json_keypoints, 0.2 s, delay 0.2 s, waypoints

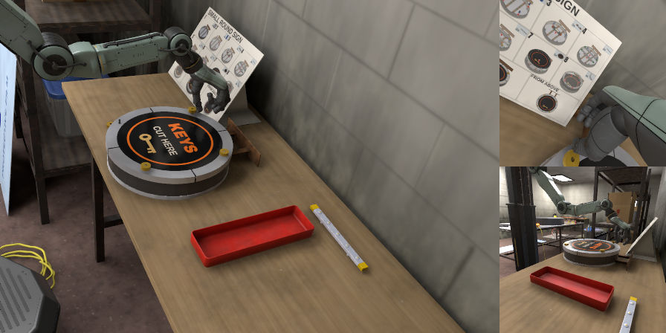R 800 -120 102, -1 0 -100, 95 -32 -1, 32, tips 18 31 148, 31 82 150, 8 83 150, -13 48 80. Base. Camera -54 -1223 908, 57 57 -59, 78 -61 16
{"arm": {"points": [800.7, -120.4, 221.8, 774.9, -111.7, 102.0, 824.3, -128.4, 101.5], "thumb": [18.2, 31.1, 148.4], "index": [30.7, 82.0, 150.1], "middle": [7.9, 82.6, 149.7], "ring": [-13.3, 48.0, 79.9]}, "base": [0.0, 0.0, 0.000]}

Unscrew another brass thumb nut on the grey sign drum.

{"arm": {"points": [799.3, -98.1, 220.8, 775.0, -89.3, 100.8, 824.3, -106.2, 100.9], "thumb": [19.5, 30.5, 148.3], "index": [30.4, 82.4, 150.0], "middle": [7.9, 83.2, 149.7], "ring": [-13.3, 48.0, 80.0]}, "base": [-0.1, 0.0, 0.000]}
